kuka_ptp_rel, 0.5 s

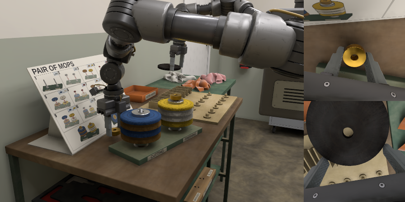R joints 119 41 -132 70 -73 24 -59, 608 -481 165, 8 -3 -100, -9 -100 3, 107. L joints 103 13 -124 81 -62 17 -38, 593 165 35, 0 0 -100, -28 -96 0, 41. Torso joints 714. Camera 93 913 405, 41 -87 -28, -90 -43 0

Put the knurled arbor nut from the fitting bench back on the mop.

R: PTP_REL {A1 -0.16, A2 -0.01, A3 0.00, A4 -0.06, A5 0.12, A6 -0.04, A7 0.01}
R: GRIP(97.1)
L: PTP_REL {A1 2.21, A2 1.88, A3 7.84, A4 0.24, A5 -9.20, A6 0.79, A7 34.30}
L: GRIP(31.3)
SET_torso({t1 1.1})
